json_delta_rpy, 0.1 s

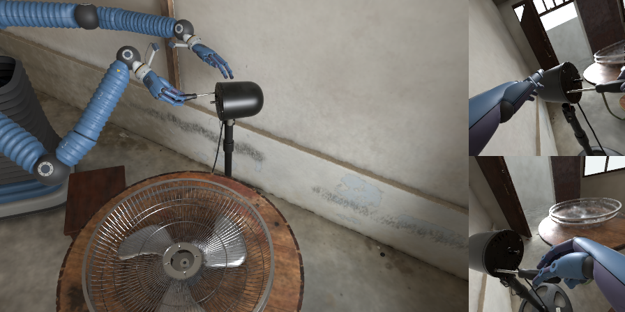R 906 -431 839, 79 0 -61, -7 -99 -9, 17, tips 15 27 144, 24 56 142, 8 62 143, -9 36 58. L 1037 -331 828, 2 -53 -85, -69 61 -40, 5, tips 62 -120 84, 26 -137 132, -5 -143 138, -21 -132 135. Camera 765 -1476 1616, 23 65 -73, 96 -29 5

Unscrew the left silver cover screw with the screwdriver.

{"right": {"position": {"x": -0.8, "y": 0.0, "z": -0.9}, "rotation": {"roll": -4.3, "pitch": -0.2, "yaw": -0.1}, "grip": 0.02}, "left": {"position": {"x": -0.1, "y": -0.2, "z": 0.0}}}
